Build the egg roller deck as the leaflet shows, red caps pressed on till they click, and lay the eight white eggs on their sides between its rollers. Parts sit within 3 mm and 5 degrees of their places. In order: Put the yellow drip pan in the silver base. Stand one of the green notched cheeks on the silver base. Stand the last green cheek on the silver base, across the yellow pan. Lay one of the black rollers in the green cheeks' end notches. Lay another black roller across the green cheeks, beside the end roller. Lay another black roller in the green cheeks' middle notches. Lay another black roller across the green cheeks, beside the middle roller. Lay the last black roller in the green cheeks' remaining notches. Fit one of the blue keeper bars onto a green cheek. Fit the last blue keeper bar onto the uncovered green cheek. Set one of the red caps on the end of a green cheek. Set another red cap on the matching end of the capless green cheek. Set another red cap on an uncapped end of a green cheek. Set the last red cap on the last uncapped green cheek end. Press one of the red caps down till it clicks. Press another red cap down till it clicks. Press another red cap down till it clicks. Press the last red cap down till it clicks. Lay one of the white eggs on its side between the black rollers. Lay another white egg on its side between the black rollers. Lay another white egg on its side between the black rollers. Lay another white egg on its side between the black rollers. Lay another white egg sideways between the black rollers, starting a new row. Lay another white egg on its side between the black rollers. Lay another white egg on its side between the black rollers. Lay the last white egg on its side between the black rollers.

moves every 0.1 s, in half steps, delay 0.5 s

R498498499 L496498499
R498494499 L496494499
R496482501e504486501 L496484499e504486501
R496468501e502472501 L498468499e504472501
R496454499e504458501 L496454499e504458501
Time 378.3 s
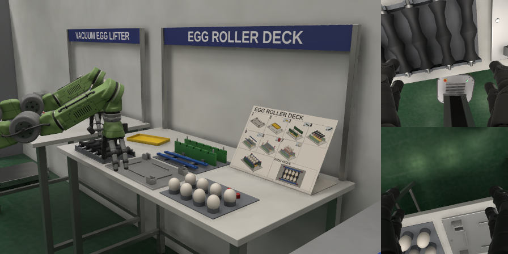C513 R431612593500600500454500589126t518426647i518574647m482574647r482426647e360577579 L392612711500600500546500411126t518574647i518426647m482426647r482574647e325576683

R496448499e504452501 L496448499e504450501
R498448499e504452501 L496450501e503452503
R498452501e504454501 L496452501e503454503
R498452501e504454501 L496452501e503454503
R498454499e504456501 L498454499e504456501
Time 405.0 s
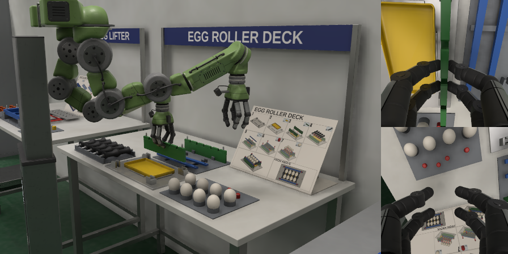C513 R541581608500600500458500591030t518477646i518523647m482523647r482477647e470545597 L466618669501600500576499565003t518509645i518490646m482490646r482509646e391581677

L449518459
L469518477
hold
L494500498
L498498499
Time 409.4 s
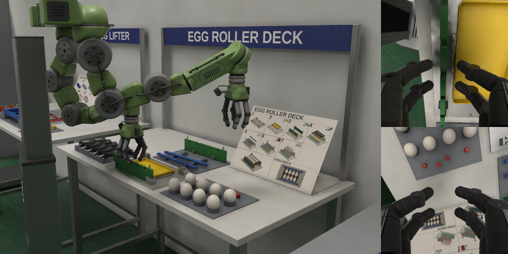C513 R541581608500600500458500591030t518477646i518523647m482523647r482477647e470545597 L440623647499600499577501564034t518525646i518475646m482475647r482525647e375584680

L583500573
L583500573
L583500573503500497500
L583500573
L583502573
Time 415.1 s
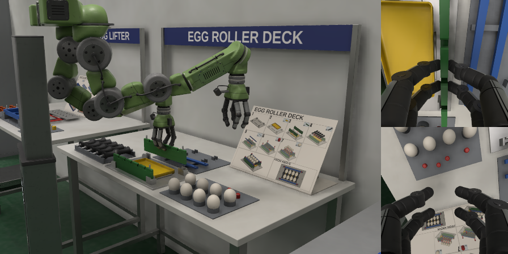C513 R541581608500600500458500591030t518477646i518523647m482523647r482477647e470545597 L471622672500600500576500564003t519509646i518490647m482491647r482510646e397579677

L498506499
L498506501
L498510501
L498512501
L495510503
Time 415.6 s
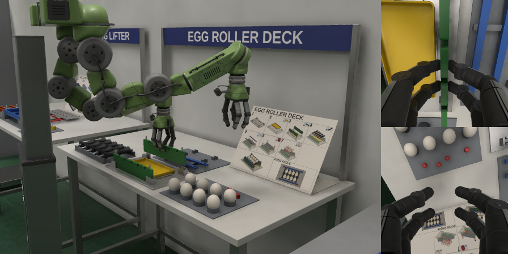C513 R541581608500600500458500591030t518477646i518523647m482523647r482477647e470545597 L471622672500600499578501563003t519509646i518490647m482491647r482510646e396580678

L492506506
L493510504
L498516501501500502500
L498520499503500503500
L500522500503500503500
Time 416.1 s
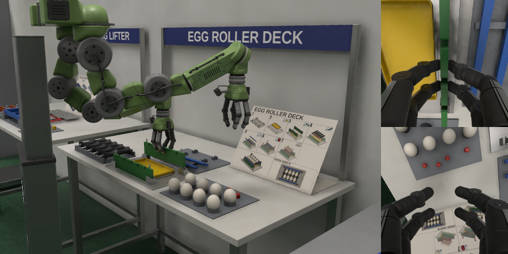C513 R541581608500600500458500591030t518477646i518523647m482523647r482477647e470545597 L471625673500600498578501562003t519509646i518490647m482491647r482510646e395582678

L499520498
L498514499502500501500
L498506499
hold
L498500499
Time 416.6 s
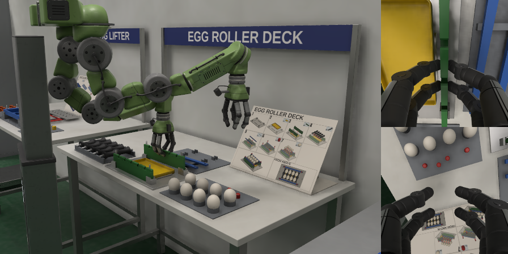C513 R541581607500600500458500591030t518477646i518523647m482523647r482477647e470545597 L471629673499600499578501562003t519509646i518490647m482491647r482510646e396583678

hold
L498502499t500480490i500530483m500529483r500472483
Lt500493497i500511496m500511496r500489496
Lt500501500i500499500m500499500r500501500
L498502501t500501500i500499500r500501500
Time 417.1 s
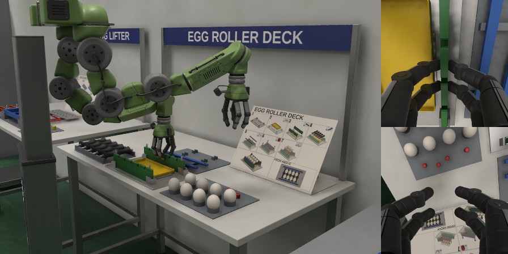C513 R541581608500600500458500591030t518477646i518523647m482523647r482477647e470545597 L471632672498600500578501563003t519509646i518490647m482491647r482510646e396584677

Lt500502500i500499500m500499500r500501500
Lt500502500i500498500m500498500r500502500
Lt500505500i500495500m500494500r500505500
Lt500511500i500489499m500487499r500512500
Lt500512500i500489499m500488499
Lt500508500
Li500496500
hold
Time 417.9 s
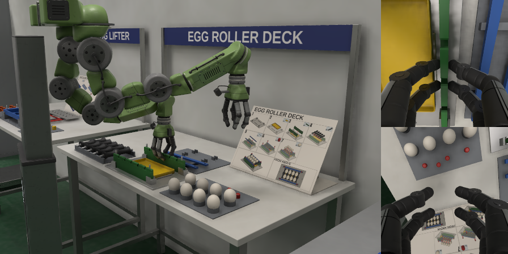C513 R541581608500600500458500591030t518477646i518523647m482523647r482477647e470545597 L471632672498600500578501562012t519513647i518486647m482487647r482514647e396584677

L498496499
L498478499
L498460501
L496450507
L491452516502494501500
L484462541504478499500
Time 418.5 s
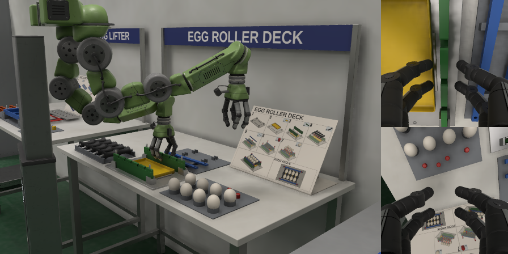C513 R541581608500600500458500591030t518477646i518523647m482523647r482477647e470545597 L471632672498600500578501562033t519525647i518475646m482475646r482525647e396584677

L475472566509462498500
L470482583511450497500
L468490591513444497500
L466498599513442497500
L464504604513442497500
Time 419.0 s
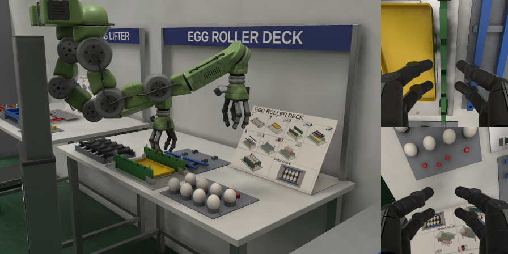C513 R541581608500600500458500591030t518477646i518523647m482523647r482477647e470545597 L470622675499600501576500565033t519525647i518475646m482475646r482525647e396579678

L463510608513444497500
L463512610515444498500
L463514610515444498500
L463512608516442496500
L466512600513446497500
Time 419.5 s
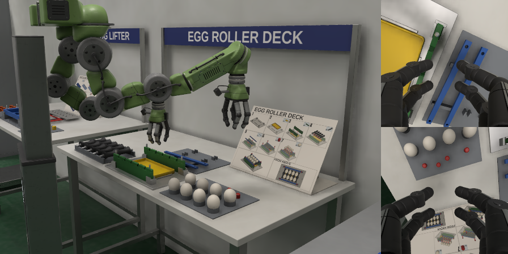C513 R541581608500600500458500591030t518477646i518523647m482523647r482477647e470545597 L463619698500600510538491592034t519525647i518475646m482475646r482525647e390580681

L470510591513450497500
L476508572511460499500
L481506553509472498500
L490502528506484500500
L495500511
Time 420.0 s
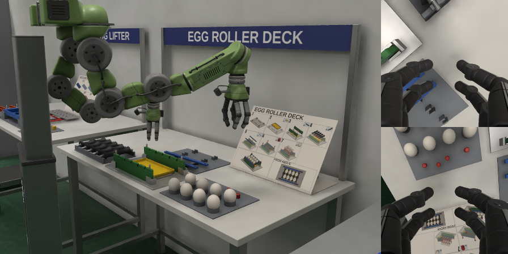C513 R541581608500600500458500591030t518477646i518523647m482523647r482477647e470545597 L454622726495598520488480597034t519525647i518475646m482475646r482525647e390584685

hold
hold
hold
hold
L501500498
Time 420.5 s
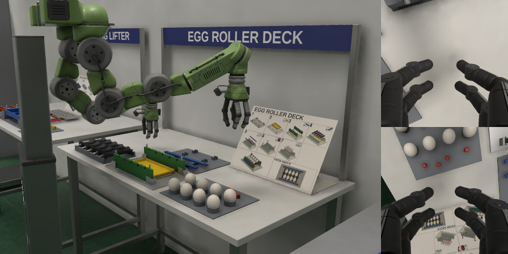C513 R541581608500600500458500591030t518477646i518523647m482523647r482477647e470545597 L449623741490597524463474589034t519525647i518475646m482475646r482525647e392585688

hold
hold
hold
B498497503
B493489511
B486477522
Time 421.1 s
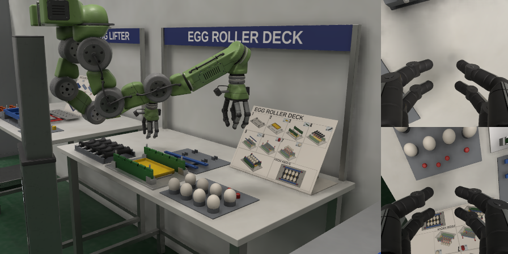C513 R541581608500600500458500591030t518477646i518523647m482523647r482477647e470545597 L450624741489596524463474589034t519525647i518475646m482475646r482525647e392586688

L498496493501500498500 B479465533
L497492487 B474455542
B471448548
B470445551
B470445552
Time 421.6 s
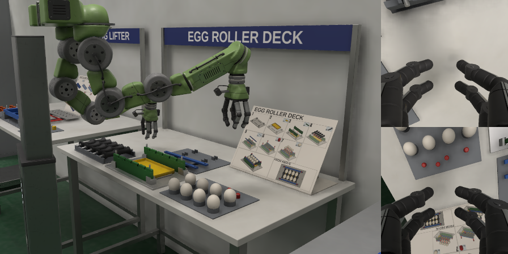C513 R541581609500600499455500589030t518477646i518523647m482523647r482477647e470545594 L445625739489597523460474588034t519525647i518475646m482475646r482525647e390586683

B472450548
B475457541
B481467532
B488479521
B494491509
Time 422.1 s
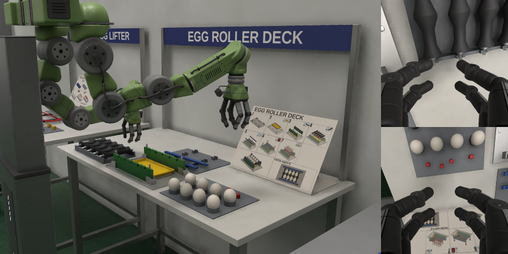C513 R540580604500600500440500580030t518477646i518523647m482523647r482477647e473545580 L424623716486597522446474580034t519525647i518475646m482475646r482525647e379586654

hold
hold
hold
hold
hold
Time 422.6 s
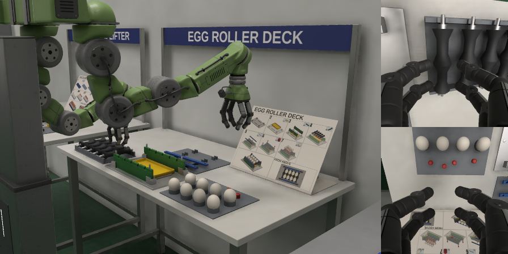C513 R541581603500600500432500574030t518477646i518523647m482523647r482477647e476545573 L414623703483596520438474574034t519525647i518475646m482475646r482525647e375586636

hold
hold
hold
hold
hold
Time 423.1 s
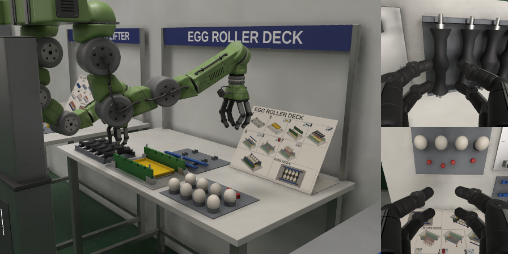C513 R541581604500600500433500574030t518477646i518523647m482523647r482477647e476545573 L414624704483597520438474574034t519525647i518475646m482475646r482525647e374586636

L499520502
L501540502
L496550505
L493546509
L492542508
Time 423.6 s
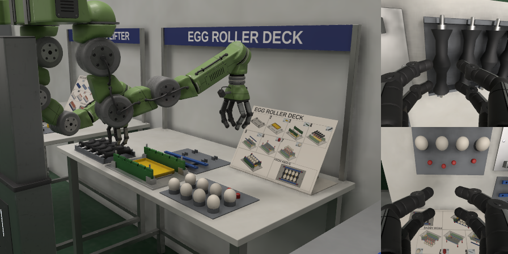C513 R541581604500600500433500574030t518477646i518523647m482523647r482477647e476545572 L414624704483597520438474574034t519525647i518475646m482475646r482525647e375586636

L492532506
L493518502
hold
hold
hold
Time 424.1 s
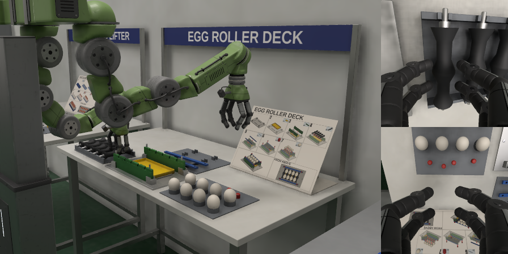C513 R541581604500600500433500574030t518477646i518523647m482523647r482477647e476545572 L413635706483597520438474574034t519525647i518475646m482475646r482525647e374590636

hold
Lt500495500i500504500m500505500r500495500
Lm500510500
Lt500495500i500505500m500504500r500495500
Lt500495500i500501500r500495500
Lt500495498i500507498m500507498r500493498
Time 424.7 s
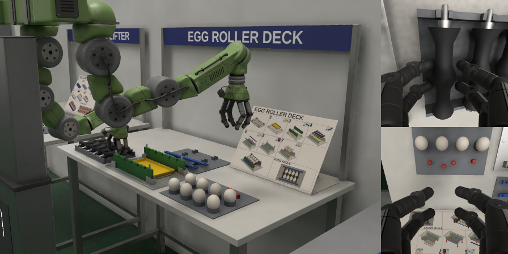C513 R541581604500600500433500574030t518477646i518523647m482523647r482477647e476545572 L413637706483597520438474574034t519525647i518475646m482475646r482525647e374591636

L498500499t500488495i500518493m500519493r500482493
Lt500486494i500523491m500524491r500480491
Li500521492m500521491r500482492
hold
Lm500520492
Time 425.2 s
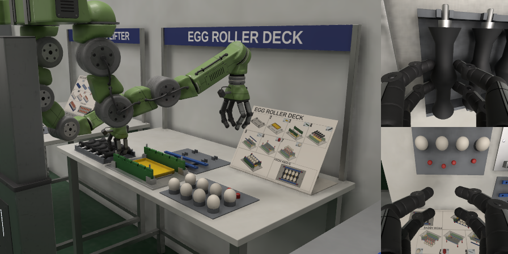C513 R541581604500600500433500574030t518477646i518523647m482523647r482477647e476545572 L413637706483597520438474574025t519519647i518478647m482479647r482518647e374591636

L498484499
L498462499
L505446491499500498500
L517438478495500496500t499486494i500521492m500521491r500481492
L534438462490500493500t499484493i500524490m500524489r500478490
L552446442485498487500t500482492i500526488m500527487r500475488
L564462429483498487500i500528487m500528486r500474487
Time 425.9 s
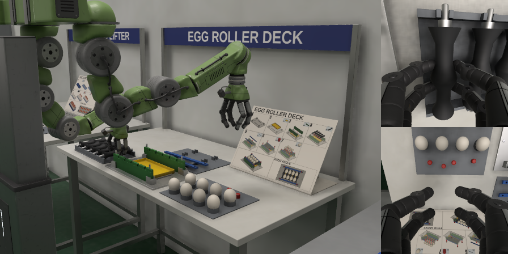C513 R541581604500600500433500574030t518477646i518523647m482523647r482477647e476545572 L413636706484597520438474574022t519518646i518480646m482481646r482517646e374590636

L570476420483500487500t500481492m500528487
L571488418483500487500
L571496418485500487500
L573500419485500487500
L573500417485500487500
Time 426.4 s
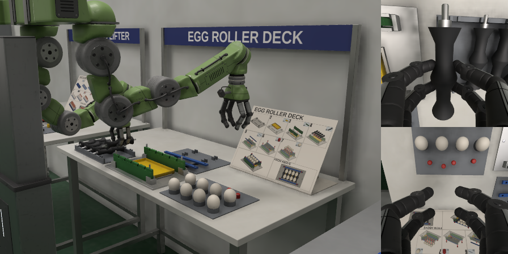C513 R541581604500600500433500574030t518477646i518523647m482523647r482477647e476545572 L421622696490599513436484575021t519517646i518480646m482482646r482517646e376584636

L571500416483500487500
L571502418483500485500
L571502418483500485500
L571502418483500485500
L570502420485500487500
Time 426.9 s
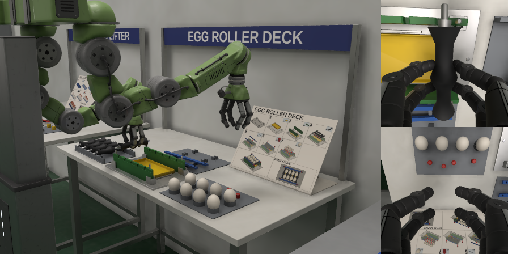C513 R541581604500600500433500574030t518477646i518523647m482523647r482477647e476545572 L440620675500600500435501576021t519517646i518480646m482482646r482517645e381584635

L568504421487500488500
L556510435489500489500
L536516454489500489500
L518514474t499482492m500527488r500475489
L505506489
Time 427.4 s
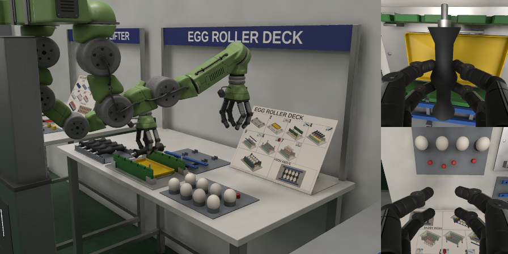C513 R541581604500600500433500574030t518477646i518523647m482523647r482477647e476545572 L460621654512598486436518575021t519517646i518480646m482482646r482517645e388590633

hold
L498498499499500498500
hold
hold
L498508499
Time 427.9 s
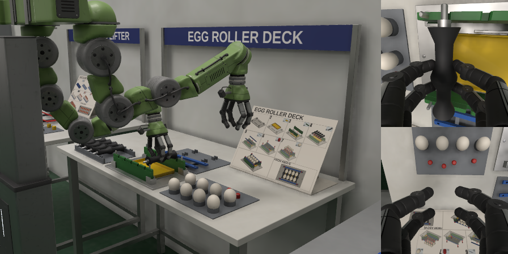C513 R541581604500600500433500574030t518477646i518523647m482523647r482477647e476545572 L471624641518596479438528573021t519517646i518480646m482482646r482517646e391592632

L498516499500502500500
L498522499
L498522499
L498520499498500499500
L498514499
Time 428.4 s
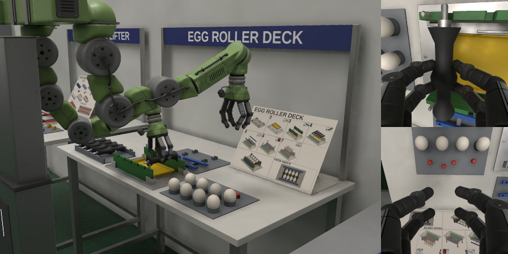C513 R541581604500600500433500574030t518477646i518523647m482523647r482477647e476545572 L471624641519596478438529573021t519517646i518481646m482482646r482517646e390593632

L498506499500500500500
hold
L496500499
hold
Lt499486494i501521492m501520492r501481492
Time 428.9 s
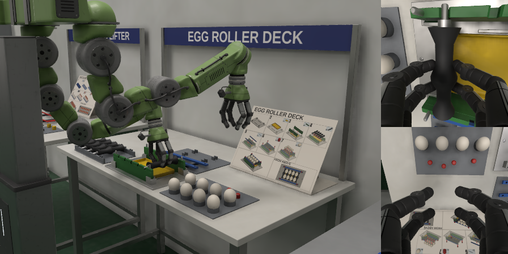C513 R541581604500600500433500574030t518477646i518523647m482523647r482477647e476545572 L471630641519596477439530573020t519517646i518481646m482482646r482517646e390594632

Lt500495498i500507498m500507498r500493498
Lt500501500i500499500m500499500r500501500
Lt500501500i500499500m500499500r500501500
L498502499t500502500i500499500m500499500r500502500
Lt500502500i500498500m500499500r500502500
Lt500504500i500497500m500497500r500503500
Lt500503500
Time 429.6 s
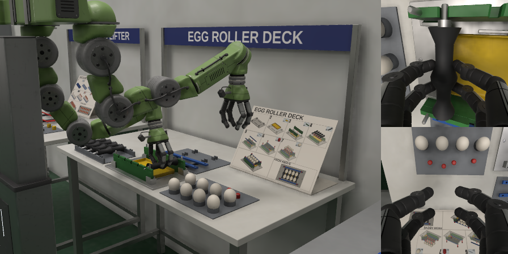C513 R541581604500600500433500574030t518477646i518523647m482523647r482477647e476545572 L471631641519596477439529573022t519518646i518480646m482481646r482517646e389594632

Li500499500r500503500
Lt500502500r500503500
L496494501t499502500m500499500
L493478504i500499500
L489462509m500499500
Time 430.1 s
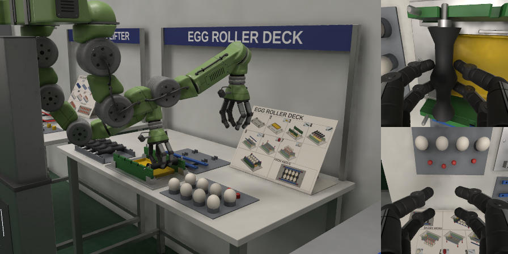C513 R541581604500600500433500574030t518477646i518523647m482523647r482477647e476545572 L471631640518596477439529573029t519522646i518476646m482478646r482521646e389594632

L483454518502500501500r500501500
L473458530503500503500
L455472548508500508500
L440488566513500512500
L429498576513500512500
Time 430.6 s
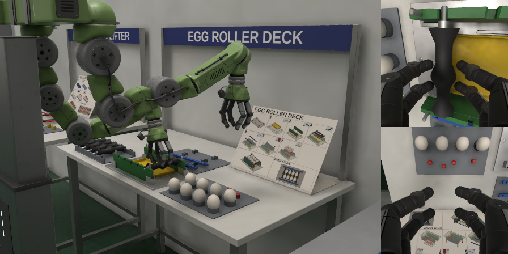C513 R541581604500600500433500574030t518477646i518523647m482523647r482477647e476545572 L470627641519596477439529573033t518525646i518475646m482476646r482524646e390593632

L426502579513500512500
L426504579513500512500
L426506579513500512500
L426506579515500513500
L425504581515500514500
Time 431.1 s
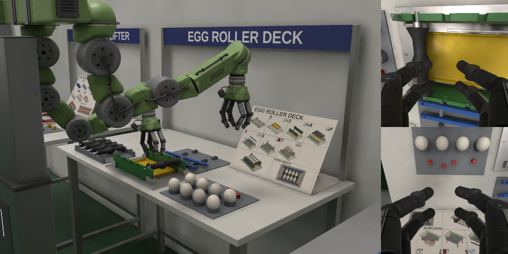C513 R541581604500600500433500574030t518477646i518523647m482523647r482477647e476545572 L458621655513598485437520575034t518525646i518475646m482475646r482525646e386590634

L425504581515500514500
L424504578515500513500
L424506578515500513500
L426506579515500513500
L426504579515500513500
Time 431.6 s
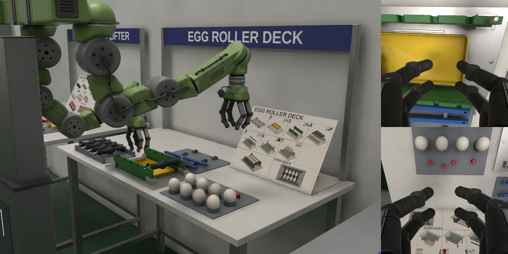C513 R541581604500600500433500574030t518477646i518523647m482523647r482477647e476545572 L440622676503600496436505576034t518525646i518475646m482475646r482525646e380587636

L425504581517500513500
L425506581515500513500
L429510576513500512500
L444520559512500510500
L462534539510500507500
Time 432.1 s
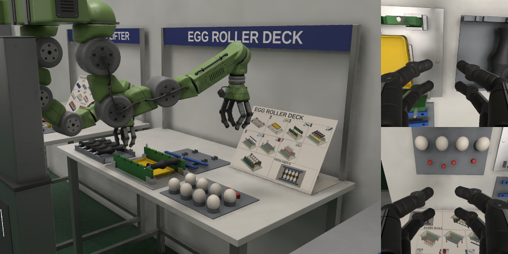C513 R541581604500600500433500574030t518477646i518523647m482523647r482477647e476545572 L421623697493599508436489576034t518525646i518475646m482475646r482525646e376587638

L477544523
L486548513503500503500
L490542507
L492532506
L495516503
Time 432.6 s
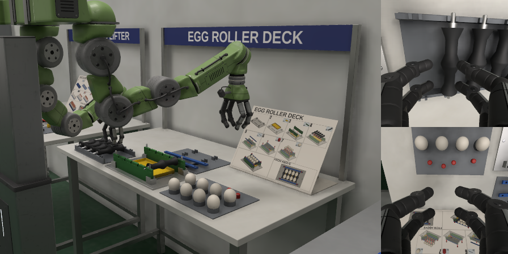C513 R541581604500600500433500574030t518477646i518523647m482523647r482477647e476545572 L405628715485597518437476574034t518525646i518475646m482475646r482525646e375589641

hold
hold
hold
Lt500498500i500502500m500502500r500498500
Lt500493500i500508500m500504500r500493500
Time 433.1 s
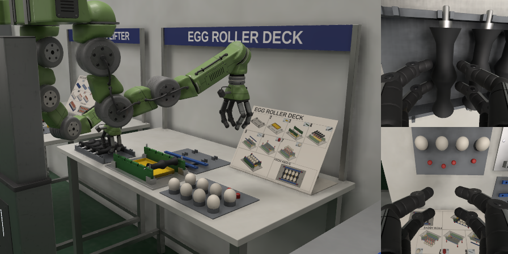C513 R541581604500600500433500574030t518477646i518523647m482523647r482477647e476545572 L403638717483597519437474574034t518525646i518475646m482475646r482525646e374592641

Li500506500r500496500
Lt500496500m500504500r500496500
Lt500501500i500499500m500504500r500496500
Lm500501500
Lt500496499i500505499m500504499r500496499
Lt500487496i500518494m500516494r500484494
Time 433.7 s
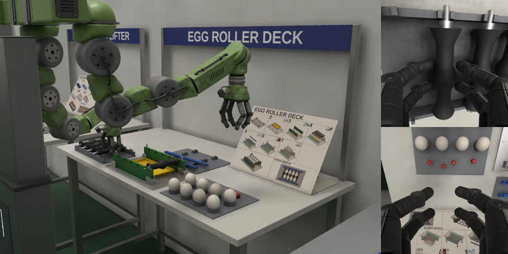C513 R541581604500600500433500574030t518477646i518523647m482523647r482477647e476545572 L403638717483597519437474574026t518521646i518479646m482478646r482522646e374592641

L498494499t500486496i500520493m500519493r500482493
L498474499t500486494i500521491m500521491r500480491
L501454496t500485494i500523491m500522491r500479491
L516442482497500497500i500524490m500523491r500478491
L531442463493500494500t500483493i500527488m500526489r500476489
L549452443488500490500t500481491i500529486m500529486r500473487
L564462429485500487500t500480491i500530485m500530486r500472486
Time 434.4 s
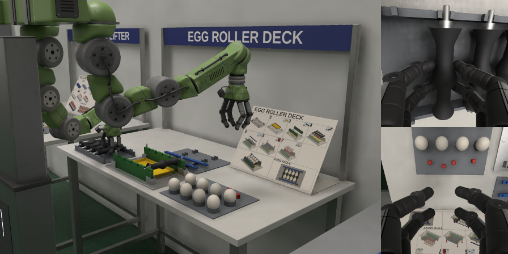C513 R541581604500600500433500574030t518477646i518523647m482523647r482477647e476545572 L403637717483597519437474574022t518518646i518481646m482481646r482518646e374592641

L572472422483500487500m500529486
L573478419482500484500
L573484417482500484500
L571488416483500487500
L573492417485500487500
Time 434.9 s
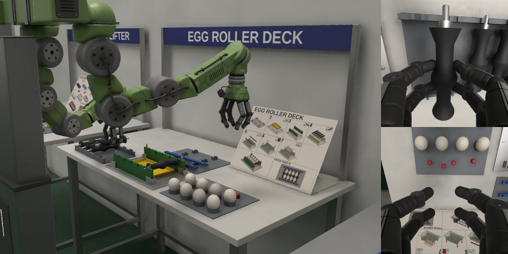C513 R541581604500600500433500574030t518477646i518523647m482523647r482477647e476545572 L411624708488598514436482575021t519518646i518481646m482482646r482517646e375587640

L573498417485500487500
L573500417485500487500
L571502416483500487500
L571502416483500485500
L571502416485500486500
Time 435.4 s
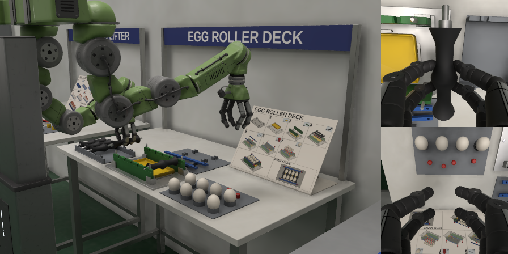C513 R541581604500600500433500574030t518477646i518523647m482523647r482477647e476545572 L430620687500600500435500576020t519518646i518481646m482482646r482517645e378585637

L570504420485500487500
L564506427487500488500
L547512445488500490500
L529516463490500491500
L514512481
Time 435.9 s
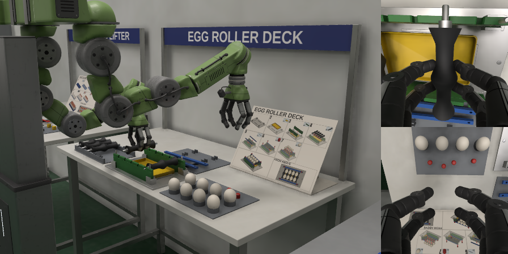C513 R541581604500600500433500574030t518477646i518523647m482523647r482477647e476545572 L450620665511599487436517575020t519517646i518481646m482482646r482517645e383589635

hold
hold
hold
hold
hold
